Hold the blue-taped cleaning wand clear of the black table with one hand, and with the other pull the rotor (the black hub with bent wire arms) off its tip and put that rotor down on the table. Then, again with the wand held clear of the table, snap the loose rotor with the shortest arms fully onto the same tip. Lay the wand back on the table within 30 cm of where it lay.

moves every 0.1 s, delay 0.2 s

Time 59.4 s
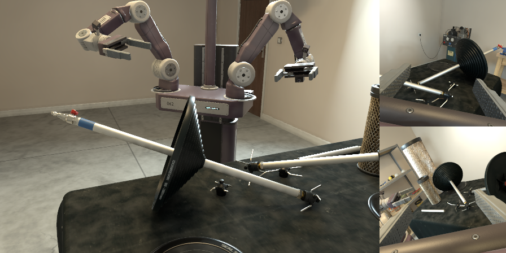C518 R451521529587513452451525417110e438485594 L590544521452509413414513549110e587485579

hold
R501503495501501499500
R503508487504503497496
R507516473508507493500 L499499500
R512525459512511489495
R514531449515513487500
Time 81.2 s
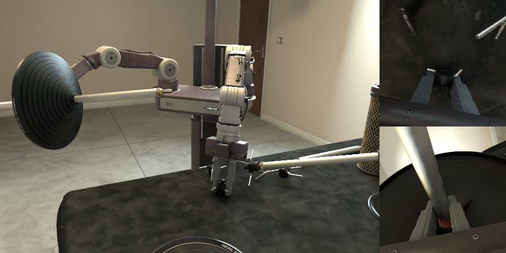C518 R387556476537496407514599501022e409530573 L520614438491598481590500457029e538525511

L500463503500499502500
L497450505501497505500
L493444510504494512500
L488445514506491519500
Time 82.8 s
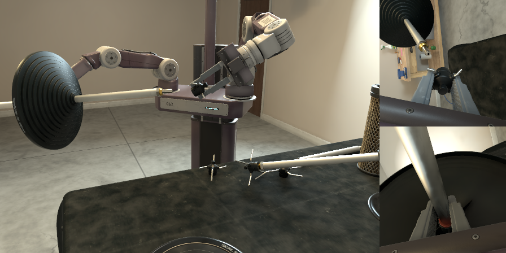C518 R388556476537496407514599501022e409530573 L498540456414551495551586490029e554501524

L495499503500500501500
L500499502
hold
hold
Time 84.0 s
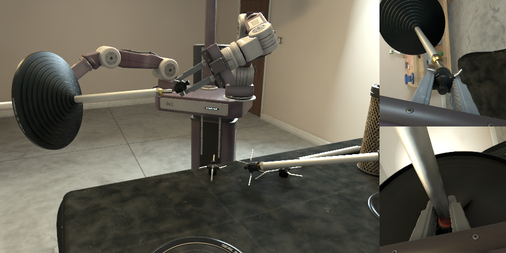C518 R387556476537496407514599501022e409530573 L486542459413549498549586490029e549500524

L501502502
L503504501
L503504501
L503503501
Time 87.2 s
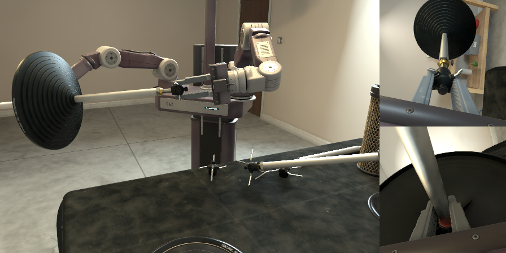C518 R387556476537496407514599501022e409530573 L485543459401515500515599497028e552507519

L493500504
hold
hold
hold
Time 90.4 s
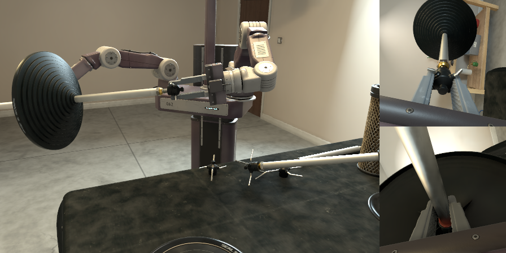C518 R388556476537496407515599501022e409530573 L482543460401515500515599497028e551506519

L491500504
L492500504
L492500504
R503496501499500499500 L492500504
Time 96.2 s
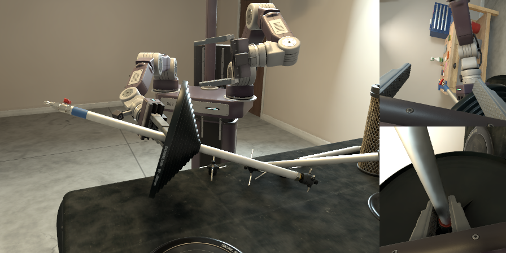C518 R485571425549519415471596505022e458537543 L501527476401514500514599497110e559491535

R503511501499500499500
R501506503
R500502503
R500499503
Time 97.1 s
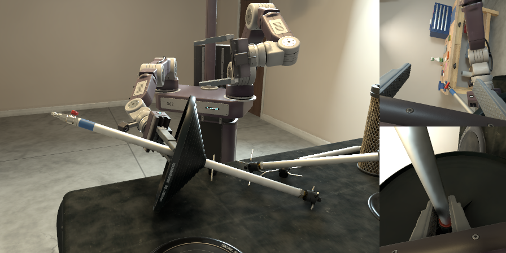C518 R487578424549519415469595504022e459544542 L501527477401514500514599497110e559491535

L498498502
hold
L498499502
hold
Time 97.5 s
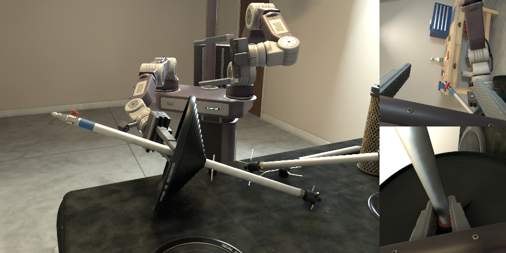C518 R487578424549519415469595504022e459545542 L501526477401514500514599497110e559491535

hold
R499497502499500498500
hold
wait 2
R499499502500500500540
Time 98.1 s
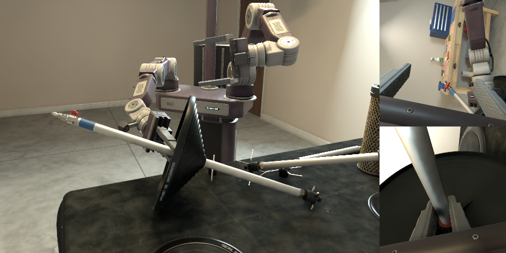C518 R487578424549519415469595503022e459544542 L501526477401514500514599497110e559491535

R499499502500500500540
R499499502500500500540
R500499503500500499511
R500499504500500499506
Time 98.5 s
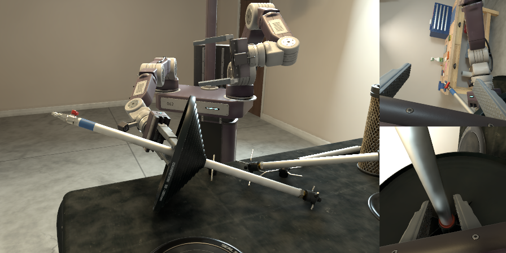C518 R487578424549520415469595504064e459545542 L501526477401514500514599497110e559491535

R497498508
R492497515501500500510
R487494525
R482492533500500500510
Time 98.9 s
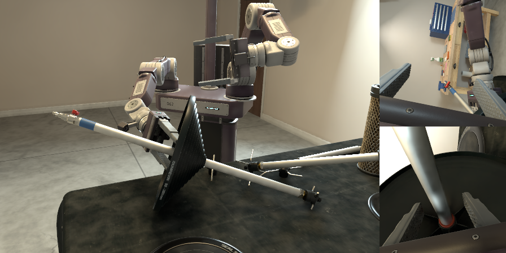C518 R486578425549519415470595504080e458539543 L501527477401514500514599497110e559491535

R480491537
R481491536500499500510
R483492532
R486493526501499500510
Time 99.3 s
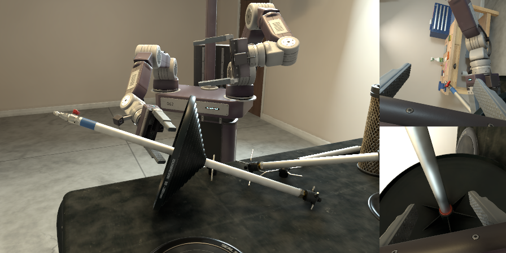C518 R479575439548520415470595505100e454522548 L501526477401514500514599497110e559491535

R490495518
R494497511
R498499506
hold
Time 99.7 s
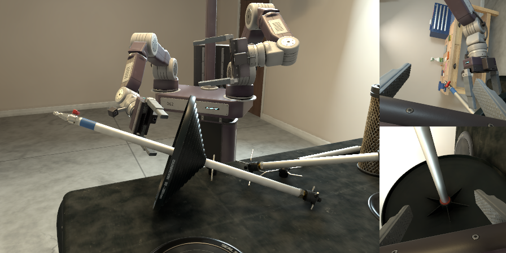C518 R474573448549520415470595505110e451515552 L501526477401514500514599497110e559491535

hold
hold
hold
hold
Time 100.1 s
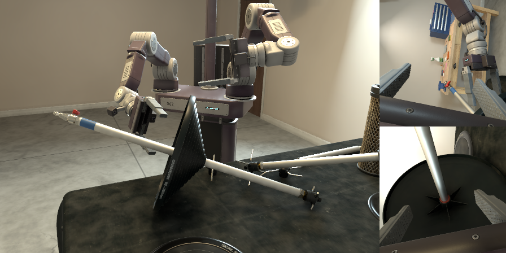C518 R474573448549520415470595505110e451515552 L501526477401514500514599497110e559491535

hold
hold
hold
hold
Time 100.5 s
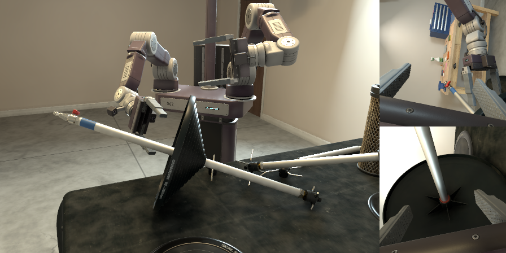C518 R473573448549520415470595505110e451515552 L501526477401514500514599497110e559491535

hold
hold
hold
hold
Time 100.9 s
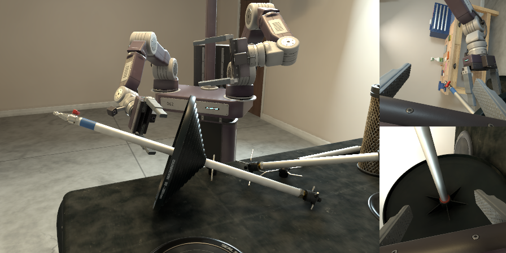C518 R473573448549520415470595505110e451515552 L501526477401514500514599497110e559491535

done
